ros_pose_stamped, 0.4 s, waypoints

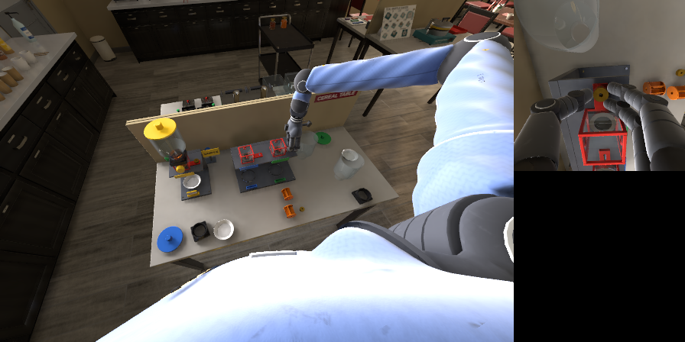R 710 -373 207, 0 0 -100, -99 13 0, 21, tips 0 -23 177, 15 23 178, -15 18 177. Base. Head -15 56. Camera 126 -26 928, 54 -14 -83, -26 -97 0
pose: {position: {x: 0.7098, y: -0.3733, z: 0.2075}, orientation: {x: -0.661, y: 0.750, z: 0.000, w: 0.002}}
gripper: {position: 0.0208}
thumb: {thumb_x: 0.0000, thumb_y: -0.0227, thumb_z: 0.1766}
index: {index_x: 0.0152, index_y: 0.0227, index_z: 0.1776}
middle: {middle_x: -0.0152, middle_y: 0.0184, middle_z: 0.1774}
base: {forward: 0.0000, left: 0.0000, turn_left: 0.000}
head: {pan: -0.261, tilt: 0.977}

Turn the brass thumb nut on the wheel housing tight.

pose: {position: {x: 0.7101, y: -0.3732, z: 0.2073}, orientation: {x: -0.755, y: 0.656, z: 0.001, w: 0.002}}
gripper: {position: 0.0238}
thumb: {thumb_x: 0.0000, thumb_y: -0.0240, thumb_z: 0.1756}
index: {index_x: 0.0152, index_y: 0.0237, index_z: 0.1776}
middle: {middle_x: -0.0152, middle_y: 0.0204, middle_z: 0.1763}
base: {forward: 0.0001, left: 0.0000, turn_left: 0.000}
